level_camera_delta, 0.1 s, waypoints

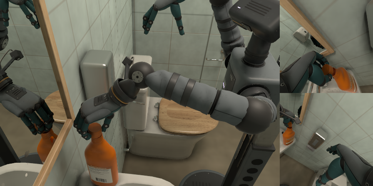R 79 324 717, 0 100 0, -99 0 12, 96, tips 15 -12 123, 21 106 124, 4 106 125, -13 107 122, -28 104 102. L -128 486 435, -14 99 -2, 98 14 14, 31, tips 15 -24 124, 22 -70 126, 4 -71 126, -12 -63 122, -28 -66 109. Camera 1696, 0 64 77, 100 0 0

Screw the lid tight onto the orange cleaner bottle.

R499500501500500500500 L505506508499500506485t504471490i499518495m500511496r500500500l500500500
